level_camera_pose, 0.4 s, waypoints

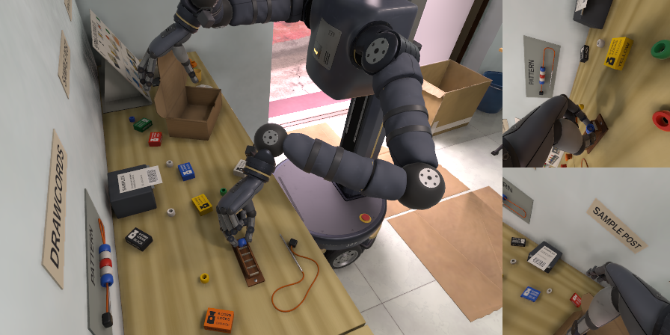R -195 398 738, 0 100 0, -95 0 -30, 96, tips 15 -12 123, 21 106 124, 4 106 125, -13 107 122, -28 104 102. L -16 595 414, 20 82 -54, 93 1 36, 6, tips 16 -32 124, 15 -62 126, 6 -44 67, -10 -42 59, -22 -40 53. Base. Camera 628, 1 68 73, 100 -1 0
R451600435500600500405500470096t500500500i500500500m500500500r500500500l500500500 L496649354520582446593501536006t500500500i500500500m500500500r500500500l500500500 B500500500

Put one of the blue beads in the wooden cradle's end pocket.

R451599435 L496649354521582446593500536022t499511500i500487500m500500502r500500503l501501503
